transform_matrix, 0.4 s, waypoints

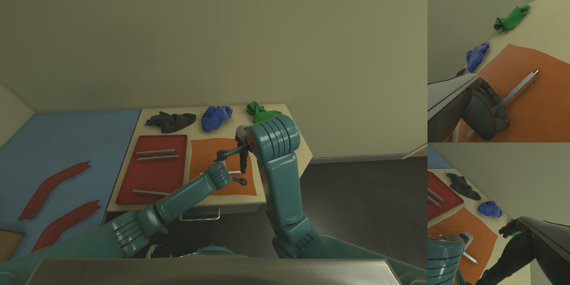R 400 -85 1024, 0 0 -100, 100 0 0, 96, tips 15 -12 123, 21 106 124, 4 106 125. L 443 -26 799, 0 -1 -100, -100 -3 0, 3, tips 19 -34 106, 19 -58 108, 6 -45 63. Base. Head 0 52. Camera 121 0 1427, 62 0 -78, 0 -100 0
right matrix: -0.001 1.000 -0.001 0.400 1.000 0.001 0.000 -0.085 0.000 -0.001 -1.000 1.024; gripper: 0.096; thumb: 0.015 -0.012 0.123; index: 0.021 0.106 0.124; middle: 0.004 0.106 0.125
left matrix: 0.030 -1.000 -0.001 0.443 -1.000 -0.030 -0.006 -0.026 0.006 0.001 -1.000 0.799; gripper: 0.003; thumb: 0.019 -0.034 0.106; index: 0.019 -0.058 0.108; middle: 0.006 -0.045 0.063
base: 0.000 0.000 0.000
head: 0.001 0.900

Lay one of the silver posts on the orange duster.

right matrix: -0.001 1.000 0.000 0.400 1.000 0.001 0.000 -0.085 0.000 0.000 -1.000 1.024
left gripper: 0.005; thumb: 0.019 -0.031 0.107; index: 0.018 -0.060 0.108
head: 0.001 0.899
